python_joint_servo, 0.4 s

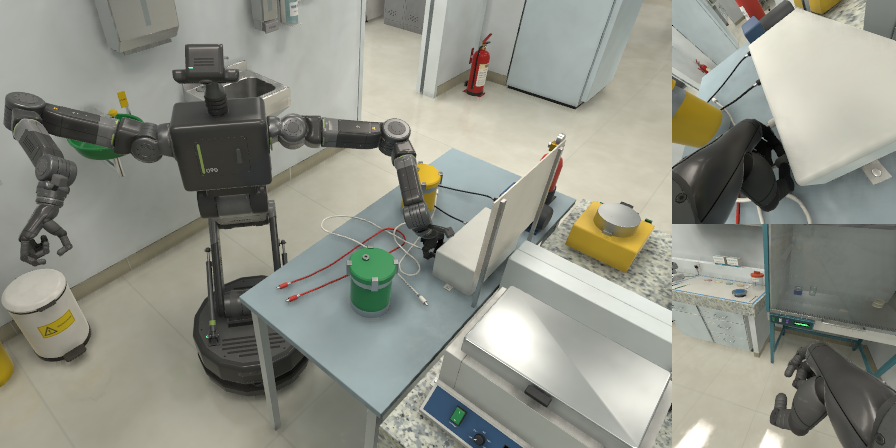R joints 2 114 7 122 -110 57 -66, 465 -399 301, 43 30 -85, 57 -82 0, 14, tips 17 26 106, 17 68 108, 6 43 74, -10 40 66, -21 39 59. L joints 46 85 -61 88 63 -90 140, 324 632 28, 16 -4 -99, 64 -75 14, 1, tips 17 -35 105, 18 -58 108, 6 -45 63, -10 -43 56, -22 -42 50. Torso joints 278. Base. Camera 1398 143 1126, -76 12 -64, 16 99 0
right.servo_j([0.035, 1.985, 0.122, 2.125, -1.921, 1.003, -1.160])
right.gripper.move(0.014)
right.move_thumb(0.017, 0.026, 0.106)
right.move_index(0.017, 0.068, 0.108)
right.move_middle(0.006, 0.043, 0.074)
right.move_ring(-0.010, 0.040, 0.066)
right.move_little(-0.021, 0.039, 0.059)
left.servo_j([0.798, 1.481, -1.066, 1.544, 1.094, -1.570, 2.437])
left.gripper.move(0.001)
left.move_thumb(0.017, -0.035, 0.105)
left.move_index(0.018, -0.058, 0.108)
left.move_middle(0.006, -0.045, 0.063)
left.move_ring(-0.010, -0.043, 0.056)
left.move_little(-0.022, -0.042, 0.050)
torso.move(0.278)
base.move(0.000, 0.000, 0.000)

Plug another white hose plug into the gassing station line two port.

right.servo_j([0.031, 1.987, 0.125, 2.124, -1.921, 1.003, -1.159])
right.gripper.move(0.015)
right.move_middle(0.006, 0.044, 0.074)
left.servo_j([0.807, 1.464, -1.059, 1.516, 1.090, -1.580, 2.430])
left.gripper.move(0.000)
left.move_thumb(0.021, -0.053, 0.095)
left.move_index(0.023, -0.039, 0.094)
left.move_ring(-0.010, -0.044, 0.056)
